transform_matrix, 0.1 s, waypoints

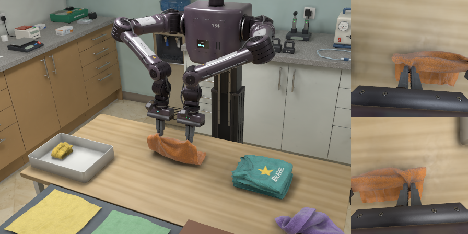R 490 -90 115, 19 -1 -98, 0 -100 1, 4. L 490 58 116, 19 0 -98, -1 -100 0, 4. Base. Camera 1732 708 985, -76 -44 -47, -47 88 -5
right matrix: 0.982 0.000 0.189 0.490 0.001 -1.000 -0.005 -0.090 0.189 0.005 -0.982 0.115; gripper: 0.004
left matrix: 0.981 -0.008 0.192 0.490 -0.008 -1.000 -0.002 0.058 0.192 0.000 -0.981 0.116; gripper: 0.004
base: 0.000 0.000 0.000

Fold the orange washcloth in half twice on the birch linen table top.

right matrix: 0.985 -0.001 0.173 0.511 -0.001 -1.000 -0.002 -0.090 0.173 0.002 -0.985 0.117
left matrix: 0.985 0.002 0.170 0.511 0.001 -1.000 0.005 0.058 0.170 -0.005 -0.985 0.118
base: -0.001 0.000 0.000
